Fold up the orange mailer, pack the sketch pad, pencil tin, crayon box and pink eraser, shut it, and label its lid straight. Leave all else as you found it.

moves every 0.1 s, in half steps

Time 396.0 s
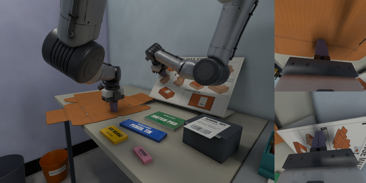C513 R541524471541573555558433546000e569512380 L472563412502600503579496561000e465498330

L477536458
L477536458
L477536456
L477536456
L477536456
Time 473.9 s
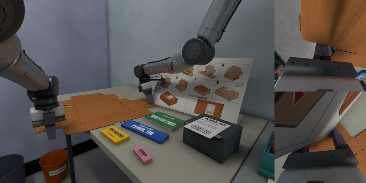C513 R520561448528596492499492400068e562493395 L424569362500600500579500561000e447480295

R509532485495482514500
hold
hold
hold
hold
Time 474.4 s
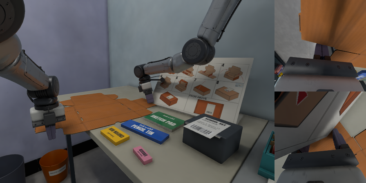C513 R520561448528596492499492400069e562493395 L424569362500600500579500561000e447480295

hold
hold
hold
hold
hold
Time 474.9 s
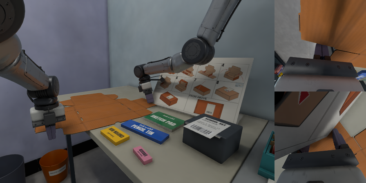C513 R520561448528596491499491400069e561492396 L424569362500600500579500561000e447480295

hold
hold
hold
hold
hold
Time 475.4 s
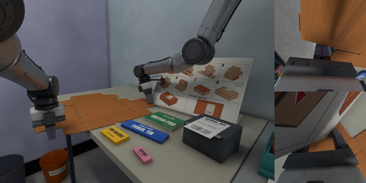C513 R520561448528596492499492400069e561493396 L424569362500600500579500561000e447480295

hold
hold
hold
hold
hold
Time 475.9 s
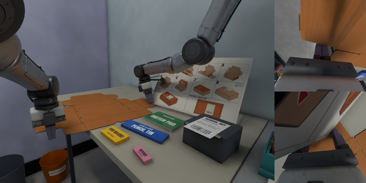C513 R520561449528596492500492400069e562493396 L424569362500600500579500561000e447480295

hold
hold
R511532485495482512500
hold
hold
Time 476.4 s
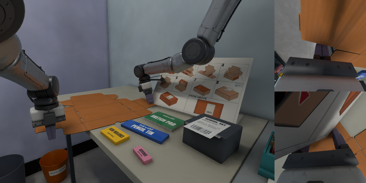C513 R520561449528596491500491400069e562493396 L424569362500600500579500561000e447480295

hold
hold
hold
hold
R511532485
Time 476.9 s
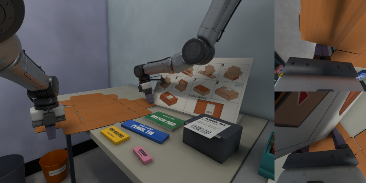C513 R520561449528596492500492400069e562493396 L424569362500600500579500561000e447480295

hold
hold
hold
hold
hold
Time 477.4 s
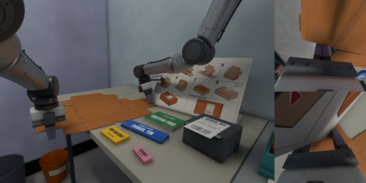C513 R520561448529595492502491400066e562493395 L424569362500600500579500561000e447480295

hold
hold
R504524493500502515500
R501516496501514514500
R499508496505524511500
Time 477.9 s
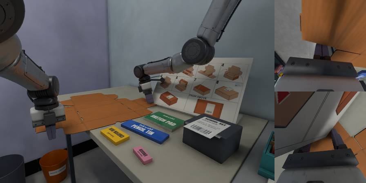C513 R520561449528596492495493400062e561493395 L424569362500600500579500561000e447480295

R495500497509530510500 L503498495
R487482499506524509500 L504482491
R480464501505516505460e498500490 L506462492
R474438494514512505460e504504474 L508440500502506501500
R476418487524510506460 L515428511507510502500
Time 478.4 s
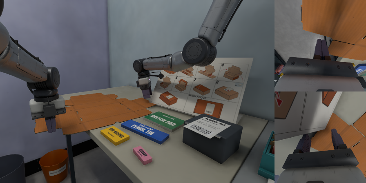C513 R516551448522598497477502403062e561493391 L426559361499600502581500559000e444478290

R490406486531510507500 L530440528509512504500
R506404492532512504460 L545460547509512504500
R526404504532512504460 L560480565509514502500
R538404513530512505461e537510474 L563490569509514502500
R546406517530512505500e536508481 L562494565509514504500
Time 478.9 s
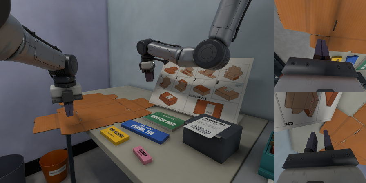C513 R520527447517596522467526409017e567496379 L438551374497599510587498549000e445479292

R550406520532512504500e519504468 L562494565509514504500
R555410523532512504500e515504469 L560494565511514503500
R560414526530514505500e525506485 L559494563509512504500
R568422534532512504500e524504488 L560494565509512504500
R571434538530512505500e516502482 L562494567509514504500
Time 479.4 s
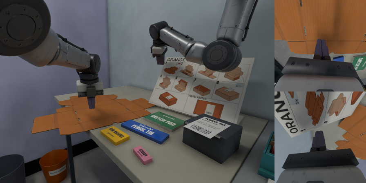C513 R535505454516588546457548424000e573497374 L454549391495598519592497538000e451482302

R553466532519508503500e512502489 L559494563509514504500
R535498524 L559494562509514504500
R522512523 L562492567511514501500e525504551
R520510522 L562492567511512501500e525502551
R517504520 L560492565509512504500
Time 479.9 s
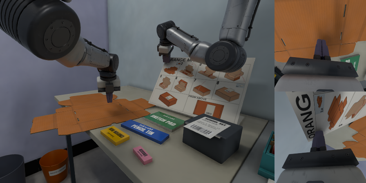C513 R543504460516585550454551427000e576498374 L468548406495596527596497528000e458484315

R522500521 L561494563509512504500
R524498523 L562492565509514504500
R524498523 L562492565509514504500
R522498523 L560492565509514504500
R522498521 L561494563509512504500
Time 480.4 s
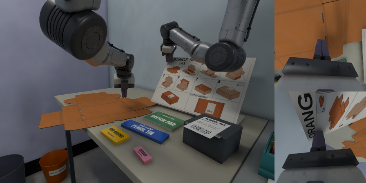C513 R549503466516585550454551427000e578498378 L485546424496593535599499515000e467484329

R522500521e515500519 L561492563509512504500
R519500520 L558492560509512502500
R517502518 L537494540507508502500
R514502515 L514498515502504501500
R508502506
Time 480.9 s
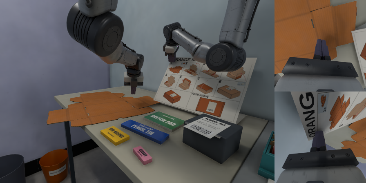C513 R553503470516585550454551428000e580498382 L495544435496591541600501508000e476483339

hold
hold
hold
hold
hold
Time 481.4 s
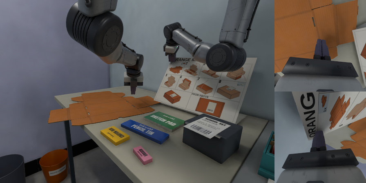C513 R553503470516585550454552428000e581498382 L494544435496591541600500508000e475483339

hold
hold
hold
hold
hold
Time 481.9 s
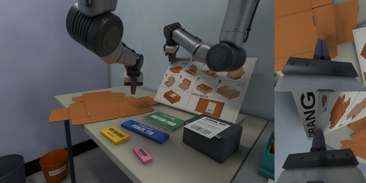C513 R553503470516585550454551428000e581498382 L494544434496591541600500508000e475483339

hold
hold
hold
hold
L519508501500516502530
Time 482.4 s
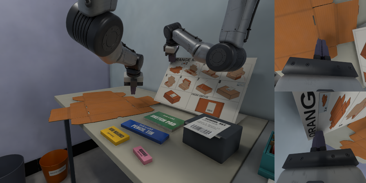C513 R553503470516585550454551428000e581498382 L495544434497591541600500507000e475483339

L539516500501534504500
L552522501501544506500
L552520501502544508500e507492519
L550520502502542508500e507490521
L550520502501542506500
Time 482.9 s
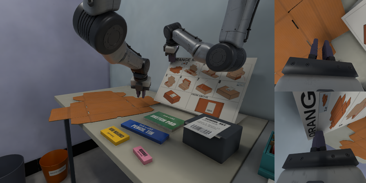C513 R553503470516585550454551428000e581498382 L507550435506591541595507471021e477481343

L549520500501542506500
L551518499501544506500
L552520501501542506500
L548522500501540506500
L531528500501526504500
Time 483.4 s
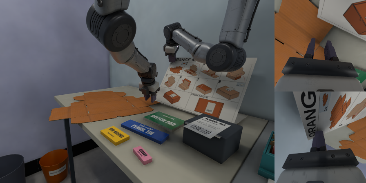C513 R553503470516585550454552428000e581498382 L520555435516591538578512438030e483479348

L512532499
L500530500
L498522499
L493516498
L491510496
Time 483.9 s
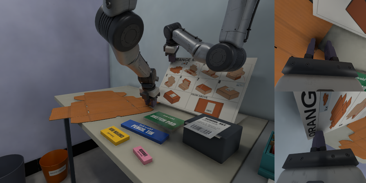C513 R553503470516585550454551428000e581498382 L520561435517591538577512437030e488479350

L488504495
L485502491
L483502488
L483502488
L482504486499500502500
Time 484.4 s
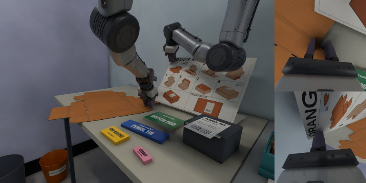C513 R553503470516585550454551427000e581498382 L517561433517591539577512437030e485480348

L480504484
L479506483
L479508481
L481508482
L479508481
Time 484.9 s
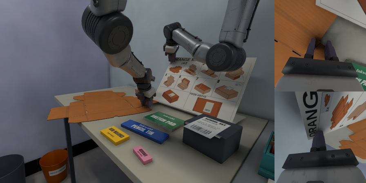C513 R553503470516585550454551428000e580498382 L514560431517591539577512437030e481481345

L479508483
L479508483
L481508482
L481508480
L481508480
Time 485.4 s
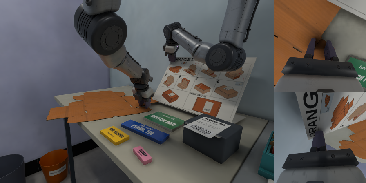C513 R553502470516585550454552428000e580498382 L510560428517591538577512437030e477481342

L479508481
L479508481
L479508483
L484508485
hold
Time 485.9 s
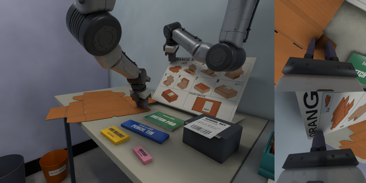C513 R553502470516585550454552428000e580498382 L507560426517591538577512438030e474482339

hold
hold
hold
hold
hold
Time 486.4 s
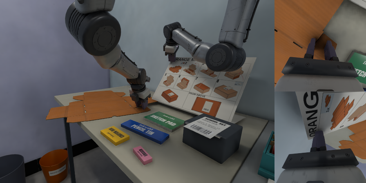C513 R553502470516585550454552428000e580498382 L507561426517591538577512437030e474482339

hold
hold
hold
hold
hold
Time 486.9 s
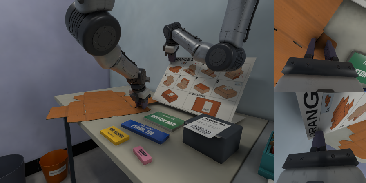C513 R553503470516585550454552428000e580498382 L507561426517591538577512437030e474482339

hold
hold
hold
R494504493 L501488496
R483504484 L499470494498498500470e476494494
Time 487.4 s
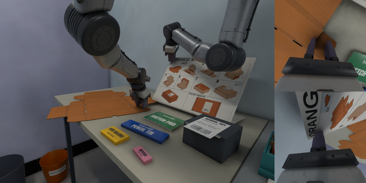C513 R552503470517585550454552428000e580498381 L507559425517591538577512437030e473482339

R467504473 L479456481496486499500e459496477
R453506470498500500500 L455460462491472498500e450500457
R431522472487498497500 L441476447489464497500
R415544474476494494500e443490512 L438490441487462497500
R410560487469492491500e441488527 L436500442487462497500
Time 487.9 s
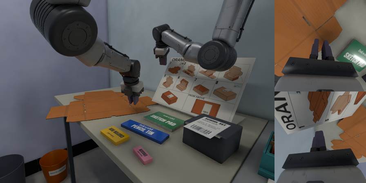C513 R537509463518590541458544421000e571497379 L495552414509594533591506459008e463482328

R417570498467492492540e441484535 L438504441489464497500
R423576505467494492540e440482542 L439508439488464495500
R428578508467494492540e442478548 L439508439487464497500
R432582509467492492540e445474553 L437508439487462497500
R440586507467492492540e450472554 L438506441489462497500
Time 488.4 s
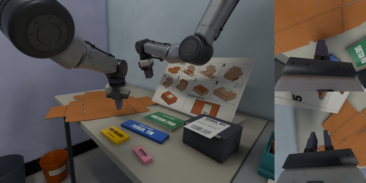C513 R518529464524596514466522409026e556492391 L479553399503597525600500490000e456483314

R462596497467492492540e463474550 L439508439489464497500
R485604489467494494540 L439508439487464497500
R510608481467494494540 L439506439487464497500
R518598475469494493500 L442506440487462497500
R514562480480494495500 L439506439487464497500
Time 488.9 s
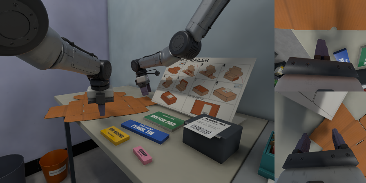C513 R516554460531594489472498404071e550486403 L463555383499599514597498523000e451483301

L439508439489464497500
R500502500 L439506439489464497500
L441506438489462497500
L441506438487462497500
L440508441487466497500
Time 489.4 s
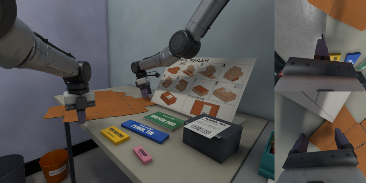C513 R517556460531594488472497404080e549485405 L448557367499600503584499554000e448480291

L443516444491476498500e483486471
R500500500 L448532449496486499500
L464552464
L481566480
L495548495
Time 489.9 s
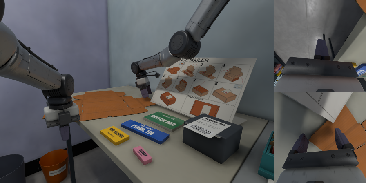C513 R517556460531594488472497404080e549485404 L438568358500600500579500561000e447480287

L498520500500500500500
hold
hold
hold
hold
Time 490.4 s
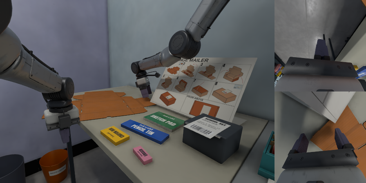C513 R517556460531594488472497404080e549485404 L438569358500600500579500561000e448481288

L500498500
hold
hold
hold
hold
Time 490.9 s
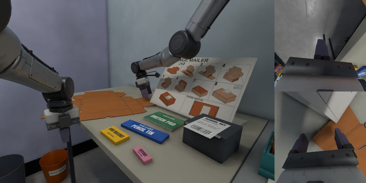C513 R517556460531594488472497404080e549485405 L438569358500600500579500561000e448481288

hold
hold
hold
hold
hold
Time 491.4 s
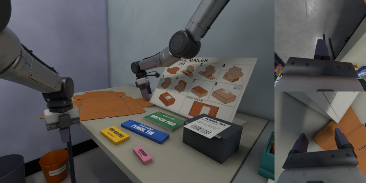C513 R517556460531594488472497404080e549485405 L438569358500600500579500561000e448481288

hold
hold
hold
hold
R500506490506516499500
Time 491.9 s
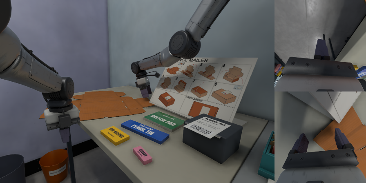C513 R517556460531594488472497404080e549485405 L438569358500600500579500561000e448481288

R499512480510528498500
R503520472509532496500
R508520473507524496500
R509516479502508500500
R508512484499490502500
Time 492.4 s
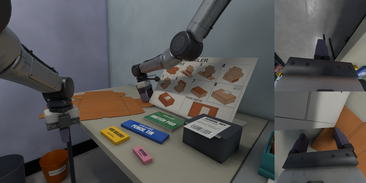C513 R518560454531594488455503411080e550487399 L438569358500600500579500561000e448481288

R507508488493476504500
R506506490490470502500
R506508492490472502500
R507506496492476502500 L500500500
R511506503494482501500
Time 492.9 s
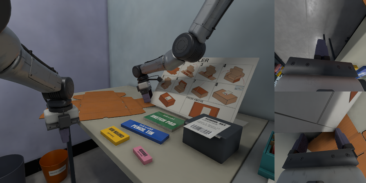C513 R519561452531594487475495403081e552489398 L438569358500600500579500561000e448481288

R511504510498488500500
R512504514498490500500
R511504512498492500500
R512504514499492502500
R512506514500492502500
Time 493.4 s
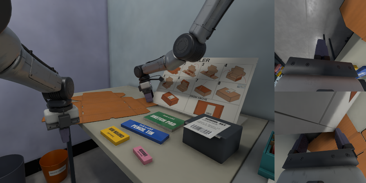C513 R521561455531594487482493402081e553489400 L438569358500600500579500561000e448481288

R512506514500490500500
R511506512498490500500
R511506512498492500500
R513506511500492502500
R513506511500492502500
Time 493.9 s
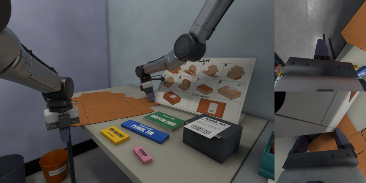C513 R523561458531594488488491401081e555488403 L438569358500600500579500561000e448481288

R514506513498492500500
R514508515498492500500
R514508515500490500500
R513510511
hold
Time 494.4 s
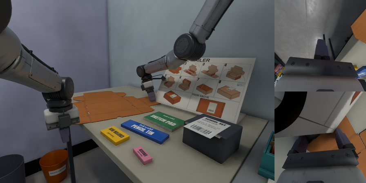C513 R525561461531594487490489401083e555488405 L438569358500600500579500561000e448481288

hold
hold
R508510498
hold
hold
hold
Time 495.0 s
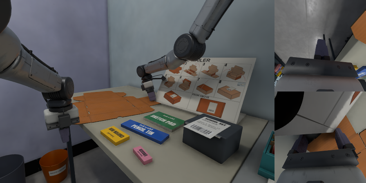C513 R525561461531594487490489401083e555488405 L438569358500600500579500561000e448481288

hold
hold
hold
hold
hold
hold
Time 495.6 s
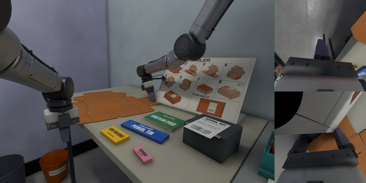C513 R525561461531594487490489401082e555488405 L438569358500600500579500561000e448481288

R506510499500492502494
hold
R506512499
R506514499500492502500
R505514497500490502500
